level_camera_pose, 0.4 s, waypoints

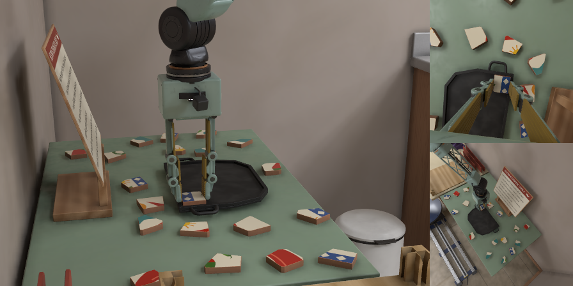R -54 494 1246, 0 100 0, -98 0 -20, 47. Base. Camera 539, 0 30 95, 100 1 0
R486623562500600500402500480047 B500500500

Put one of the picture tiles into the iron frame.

R486624561500600500402500480043
